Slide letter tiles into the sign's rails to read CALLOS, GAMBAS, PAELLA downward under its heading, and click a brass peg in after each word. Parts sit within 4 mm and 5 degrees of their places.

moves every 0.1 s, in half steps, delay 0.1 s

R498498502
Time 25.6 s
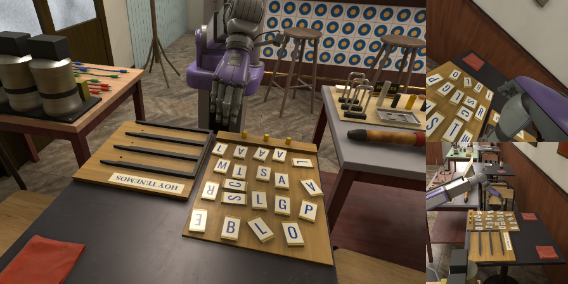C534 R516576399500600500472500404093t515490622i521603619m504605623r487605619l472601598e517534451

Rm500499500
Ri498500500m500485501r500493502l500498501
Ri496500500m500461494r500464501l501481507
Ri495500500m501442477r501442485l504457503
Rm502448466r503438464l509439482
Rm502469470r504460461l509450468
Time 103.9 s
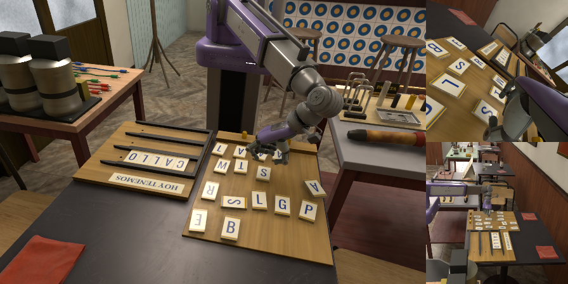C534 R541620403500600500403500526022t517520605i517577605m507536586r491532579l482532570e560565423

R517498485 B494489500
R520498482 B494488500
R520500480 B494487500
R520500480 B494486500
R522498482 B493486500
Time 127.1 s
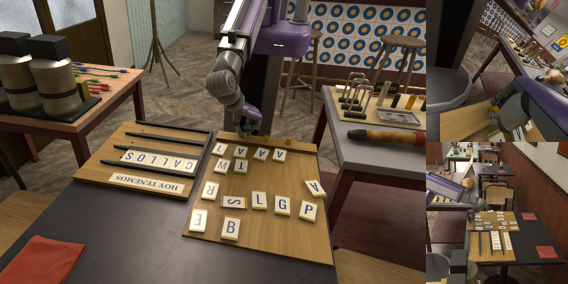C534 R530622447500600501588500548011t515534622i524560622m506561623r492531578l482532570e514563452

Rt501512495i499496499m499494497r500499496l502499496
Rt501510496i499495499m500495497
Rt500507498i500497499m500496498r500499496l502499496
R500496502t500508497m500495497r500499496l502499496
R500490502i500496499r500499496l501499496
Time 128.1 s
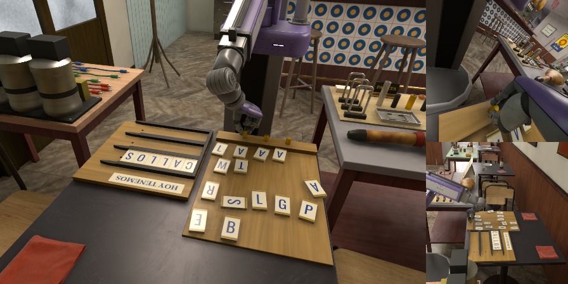C534 R530621447500600500588500548009t515536621i523560622m506560623r492529569l484530560e514561452

Rt501512496r500500496l500501499
Rl500501499
Rl500501499
Rt501513495m500492497r499500497
R498498502i500495499
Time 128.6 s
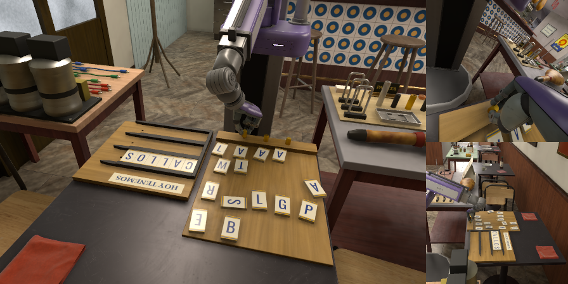C534 R530621447500600501588500548009t515536621i523559622m506559623r492529565l483531557e514561452

Rt500514495
Ri499494498m500491496
hold
R500492500
R500484500
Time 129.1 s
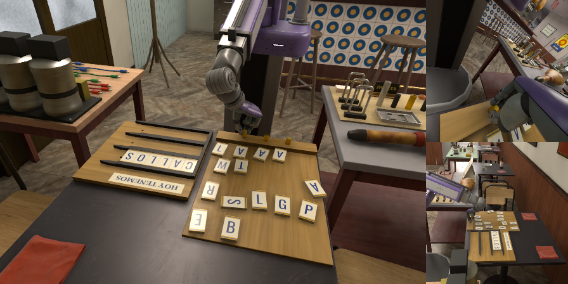C534 R530621447500600501588500548008t515536621i524559622m507560623r492528564l483531556e514561452

R498478502
R494476501500504500500
R482476496500514500500t501515494
R471478492500522500500
R458482487500532500500
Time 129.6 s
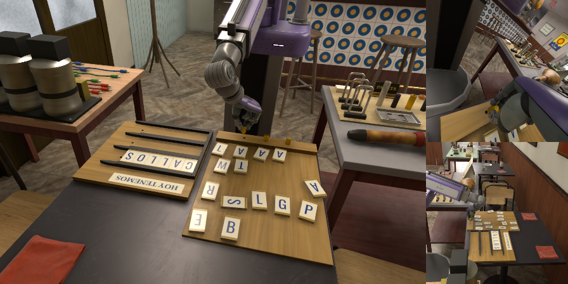C534 R528616446500600501589500545008t515536621i523559622m507560623r492528564l483531556e512557453

R450486486500538500500
R448492485498540500500
R448496485498540500500
R448498485500540500500
R448498485500540500500
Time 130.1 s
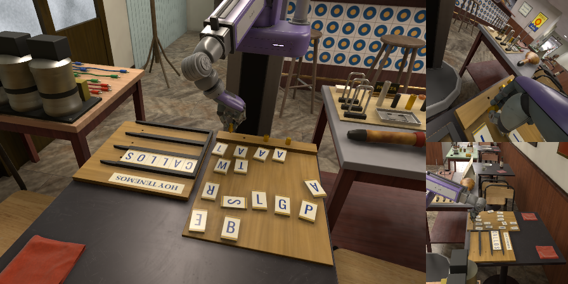C534 R516613442501600500599499514008t515536621i523559622m507560623r492528564l483531556e499555456

R448498485500540502500
R447498487500540502500
R449500488500540500500
R450500486500540500500
R448498485500542502500
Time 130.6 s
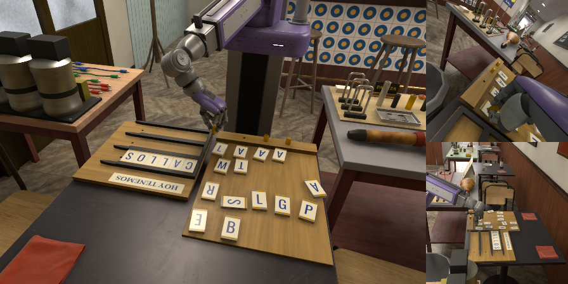C534 R503613439501600500597499478008t515536621i523559622m507560623r492528564l483531556e487555461

R448498485500540502500
R450498486500540502500
R448500485500540502500
R450498486498540500500
R448498485498540500500
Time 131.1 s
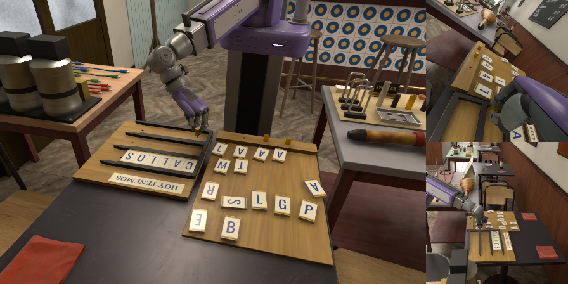C534 R489613434500600501583500444008t515536621i523559622m507560623r492528564l483531556e479555465

R448498485500540502500
R448500485500540502500
R450500486500542502500
R450498486500542502500i499495499m499490495
R450498486500540500500
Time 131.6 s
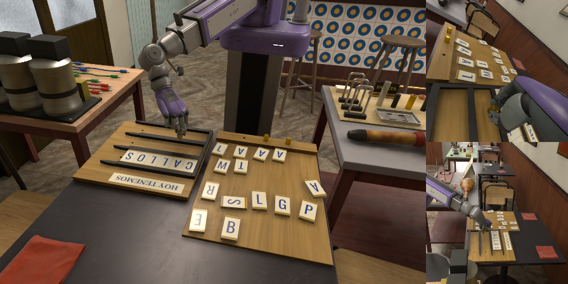C534 R476613430501600500557500418008t515536621i523559622m507560623r492528564l483531556e473555469

R448498485500540500500
R448498485500540502500
R450498486500540502500
R450498484500540502500
R450498484500540502500
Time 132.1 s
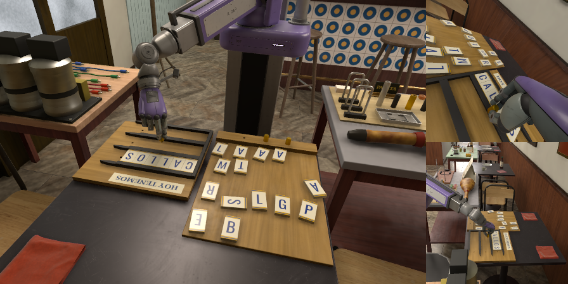C534 R462613426501600500524500403008t515536621i523559622m506559623r492528564l483531556e468555469

R450500486500542502500
R450500486500542502500
R448500485500540502500
R448498485500540502500
R450500486500540500500
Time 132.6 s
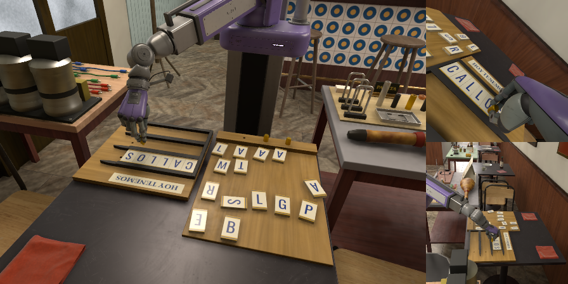C534 R449613422501600500487500401008t515536621i523559622m506559623r492528564l483531556e465556467

R450504484500540500500
R452508484500538502500
R458510487502536502500
R469514492502526502500
R481516494500518502500
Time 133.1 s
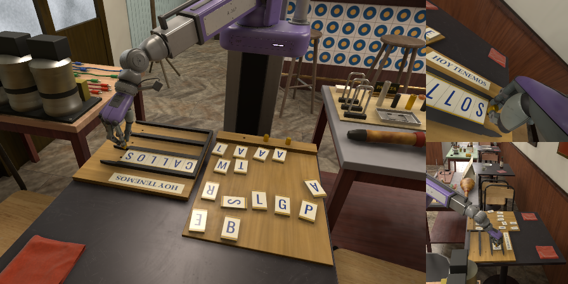C534 R436614418501600500454500411008t515536621i523559622m506559623r492528564l483531556e462557462

R490516498
R498514502
R500512502
R500508500
R500504500
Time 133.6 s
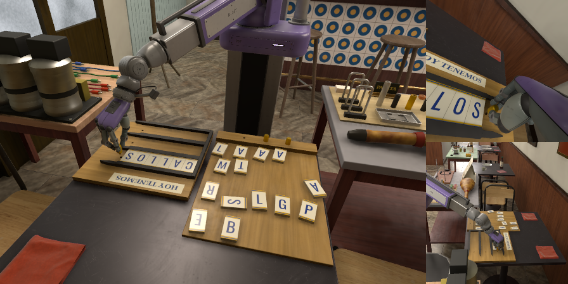C534 R433619418500600499447500415008t515536621i523559622m506559623r492528564l483531556e461561461

hold
hold
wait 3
R504498503
hold
R502498500
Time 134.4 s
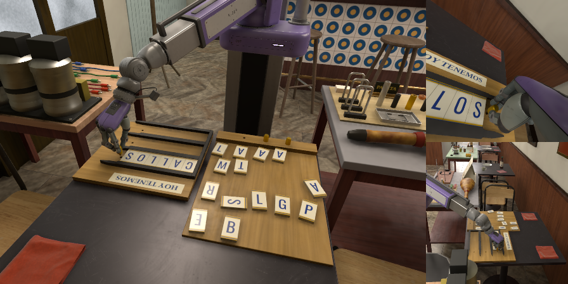C534 R433619418500600500447500415008t515536621i523559622m506559623r492528564l483531556e461561461

hold
hold
R500504502
R500510502
R500510500
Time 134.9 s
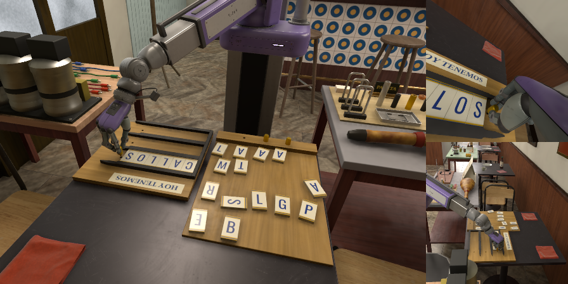C534 R433620418500600500447500415008t515536621i523559622m506559623r492528564l483531556e462562460

R498506500
hold
R498502502
hold
hold
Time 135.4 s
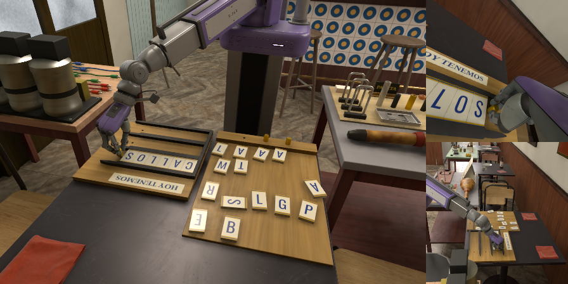C534 R433622417500600499447499415008t515536621i523559622m506559623r492528564l483531556e461563460

hold
R502504500t502520491i499492497m499487494
R502508502t502521491i498491498
R502510502
R502512502m499486494
R502516502
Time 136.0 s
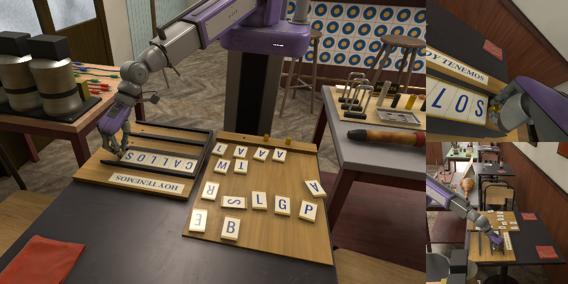C534 R433622418500600499447499415007t515537621i523559622m506559623r492528564l483531556e461564460

R502518502
R502522502
R502524502
hold
R502516502t502521490i499491497m501489495
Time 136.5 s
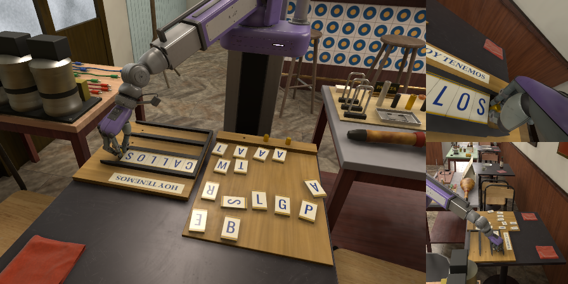C534 R433624418499600499447499415006t516537621i523558622m504558622r492528564l483531556e461566461

hold
hold
R503510496i498490497
R503506495m501487494
R503510495
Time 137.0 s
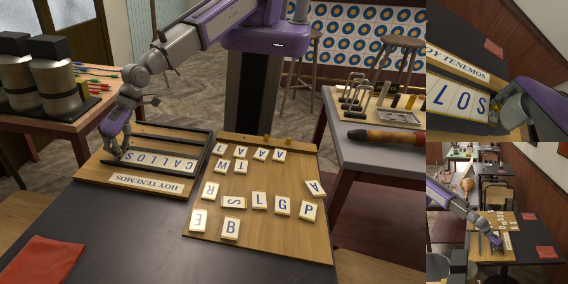C534 R433624418499600499447499415006t517538620i524559622m505559623r492528564l483531556e462566461

R503514496
R502516498
R502518498
R502520498
R504522499
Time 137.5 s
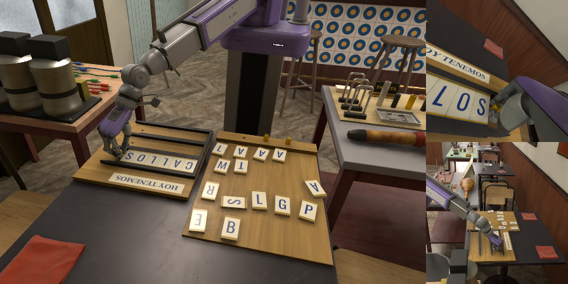C534 R433624418499600499447499415006t517538620i524558622m507559622r492528564l483531556e461566460

hold
hold
hold
hold
R504514501t503522490i497490497
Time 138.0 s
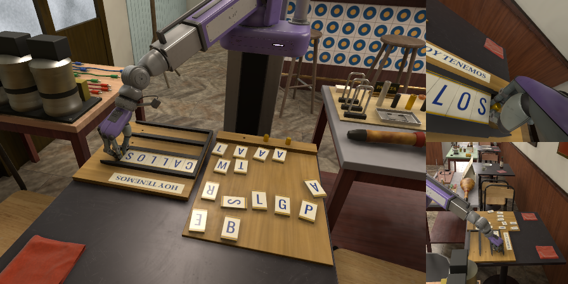C534 R433625418499600499447499415006t516538620i524558622m507560623r492528564l483531556e461567460

hold
R504516501
R504518501
R504520501
R504522501
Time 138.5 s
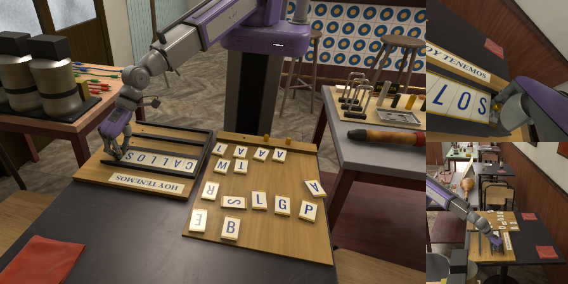C534 R433625418499600499447499415006t516538620i523558622m507560623r492528564l483531556e461567460

hold
hold
hold
R502510500
R502502500
R502500500
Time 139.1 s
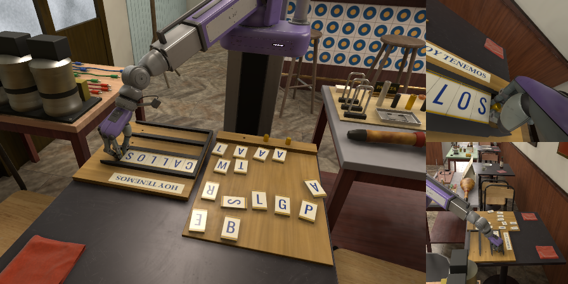C534 R433625418499600499447499415006t516538620i523558622m507560623r492528564l483531556e461567461

R502498500
R502496500
R502496500
Rt502521491i498491497m499487494
Rt502520491
R502496500t502519492m499488495
Rt502521490i498490497m499487494
Rt502517493i499492498m499490496
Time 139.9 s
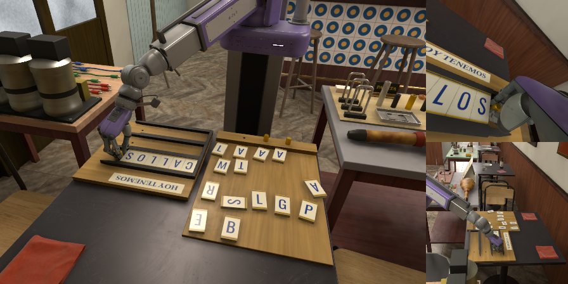C534 R433625418500600500447500415007t516538621i523559622m507560623r492528564l483531556e461566460

Rt501506498i500497500m500496499r500500499
R502498500t500499500i500501500m501500500r500500501
Rm500501500r499500500
R502496500t500499500i499501500r500500499
R502488500t500499500i499501500m500501499r500500499
R500480500t501497500i500503500m500502499
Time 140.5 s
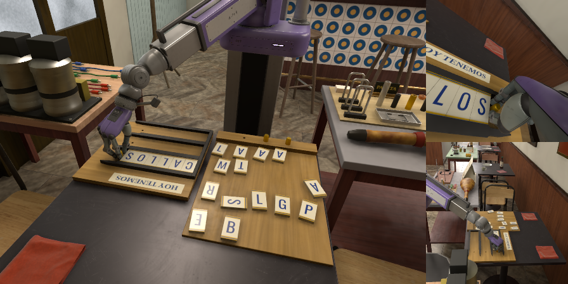C534 R433625418500600500447500415011t515536621i524561622m507563624r492528565l483531557e461566460

R500472502i500503499
R500468502m500501499
R500470502t500498500i500501500m500501500r500500502l500500502
R500478500i500501501r500500503l500500506
Rt499498501r500502509l500501510
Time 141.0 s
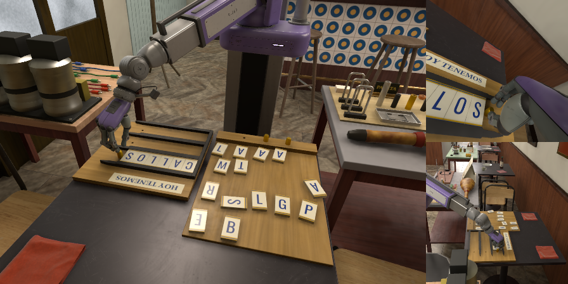C534 R433618418500600500447500415017t516533621i524564622m507565623r492528566l483531557e462561461

Rl500500506
Rm500499500r500501504
Rr499501503l500501502
Ri500501500r499501503l500501506
Rt500495501i500506501m499497499
Rt499483503i498519501m498489493
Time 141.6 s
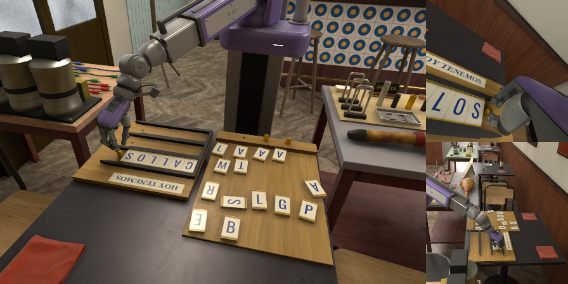C534 R433617418500600500447500415019t515531622i524564623m507564623r491530575l482531566e462560461

Rt500470502i496530498m499477478l500501502
Rt500465499i496532495m500479471r501500500
Rt500474497i494522495m501485474r500500501
Rm501493484
Rm501496492
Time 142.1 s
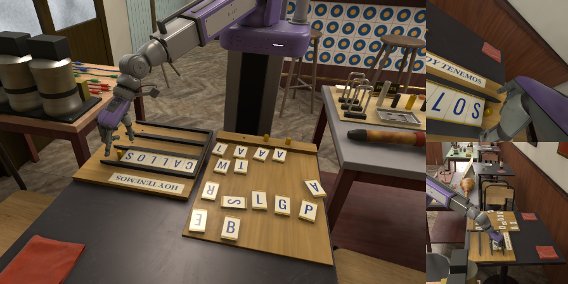C534 R433617418500600500447500415060t515495623i519600620m506540595r492531578l482532570e462560461

Rr500500499
R504498501500502500500t500502500i499498500m500499498r500500499
R517498495500506498500t500506500i499495501
R535498487500510498500t500509500i499492502
R562498476502518500500t501510500i500491503
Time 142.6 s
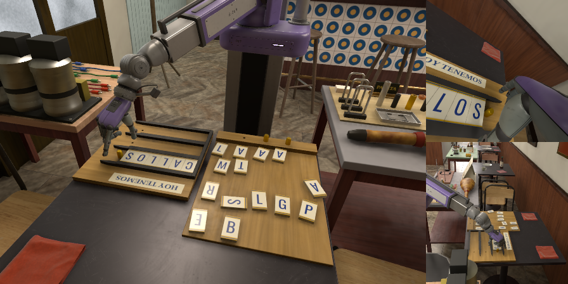C534 R435617417500600500446500416061t515493622i516601619m506536587r491531578l482532570e463559460

R586498468502526500500t501509498i500491500
R602498461502532498500t500511491i500490493
R608498461502534498500t500511488i500489488
R608498459500534498500t500509488i501489485
R608500459500534498500i501491490
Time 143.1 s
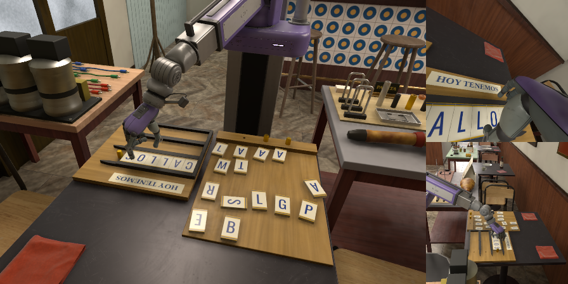C534 R457617409501600501428502431036t515510615i515585615m506536587r491531578l482532570e486559451

R608500459501534496500t501506495i501496494
R608498459501534496500t501505497i501498498
R606498460501532496500
R608498459500532498500t500503500i501494499m500500499r500500498l501500500
R606498458501534496500t500501499i500499500m500501500r500500499l500500501
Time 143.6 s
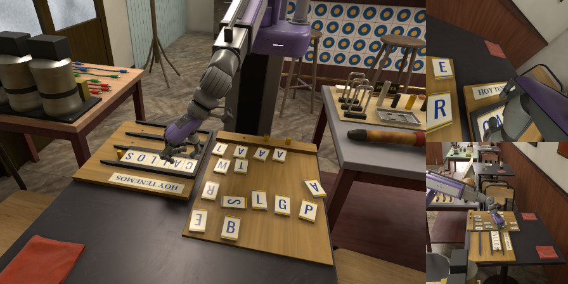C534 R485617398503600501411503455023t516519606i517577605m506536587r491531578l482532570e513558436

R606498458501534496500m500501500
R606498460501532496500m500500501l500500501
R608498459501532496500
R606500458501534496500
R606500458501534496500
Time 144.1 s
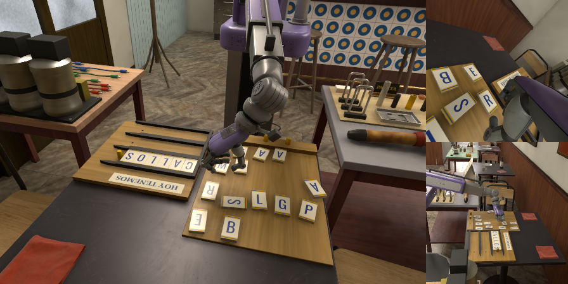C534 R513617387505600501402505483021t516520605i517576605m506537587r491532578l481532571e538558419

R606502460501532496500
R604508460501532494500
R595522464501530494500
R582534470501526496500
R555538481500518498500
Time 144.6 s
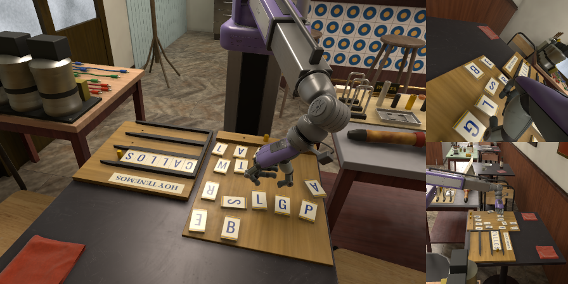C534 R540619376507600499401507513021t516520605i517576605m506536587r491532578l481532571e561561401

R529534489
R509520498
R500506500498500498500
hold
hold
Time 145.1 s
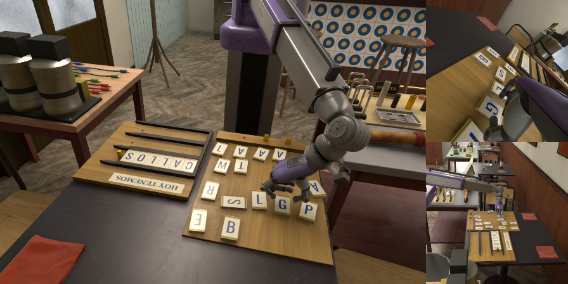C534 R549626373508600499403508521021t516520605i517576605m506536587r491532578l481532571e568567396

hold
hold
hold
R497498504
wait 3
R500512502
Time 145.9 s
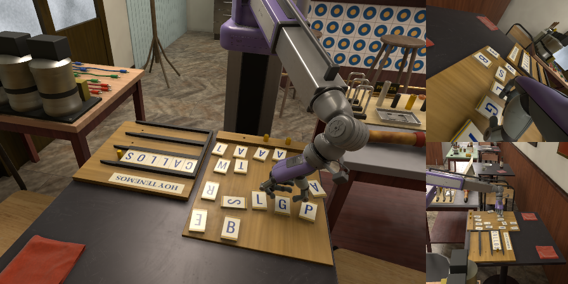C534 R548626373508600498403508521021t516520605i517576605m506536587r491532578l481532571e568567396

R500524502
R500526502
R498518502500500500500
R489510504502500502500
R480504506
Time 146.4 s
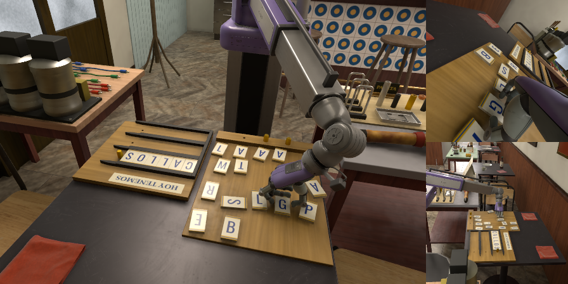C534 R548631373508600498403508521021t516520605i517576605m506536587r491532578l481532571e568571396

R476500507500500502500
R478500506499500504500
R489506504502500509500
R500510502504500511500i500499500
R502508500502500509500i500496501
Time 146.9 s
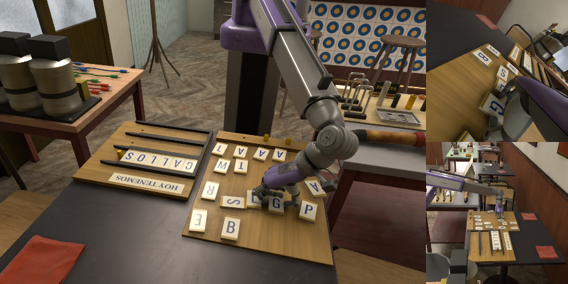C534 R544632374504600500402504521021t516520605i517575605m506536587r491532578l481532571e566573396

R500502500i500496501
hold
Ri500495500
Rt500502500i500499500m500500499
Rt501504499i501497499m500499496r500499497l501500497
Rm500498496r500499496l502499496
Rm500498496r500499496
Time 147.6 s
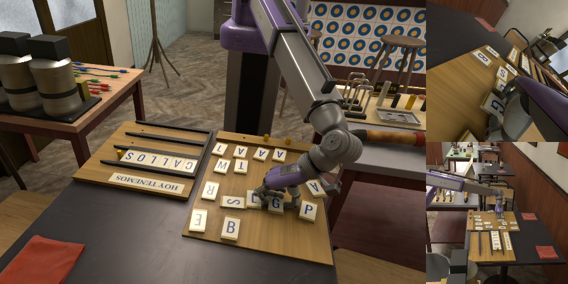C534 R544633374500600501402500521018t516521605i517572605m506536586r491531578l482532570e568574395

R500498502i500497500m500498496r500499496l502499496
R500492500t500503500m500498496r500499496l501500497
R500484500t500503499m500499496r500499496l501500497
R498476502i501496499m500499496r500499496l501500498
R495470505500498500500
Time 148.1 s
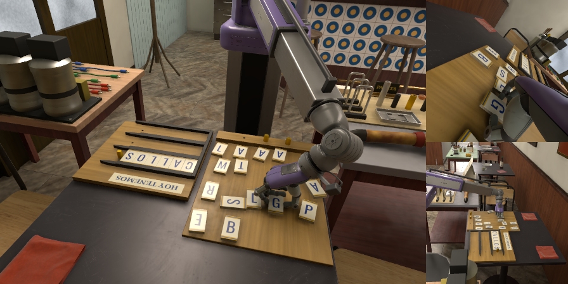C534 R544632374500600501402500521015t517522605i517571605m506533580r492530572l483531564e568573395

R483464511500488500500t500503499i501495499m500500497r500500496l501500499
R470458516500478500500
R458462524498470500500
R452470527498464500500
R447480530500460500500
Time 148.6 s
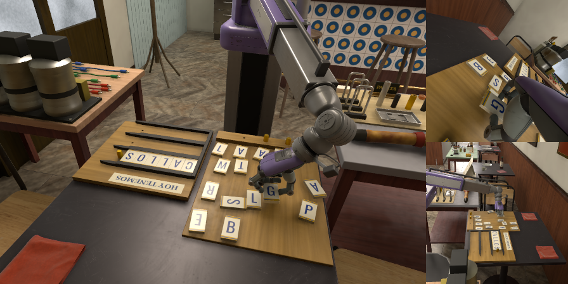C534 R539623377500600501400500507014t517523605i518571606m506533576r492529569l483531561e563566403

R447488530500460500500
R447494532500460500500
R447496532498460500500
R447496530498462500500
R447498530498460500500
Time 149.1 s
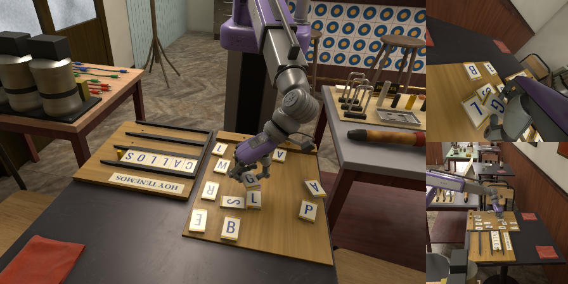C534 R525620385501600501404501472014t517523605i518571606m506533576r492529569l483531561e549562420

R447498530500460502500
R445498532500460502500
R447498530498462500500
R447498530498462500500
R447498530500460500500
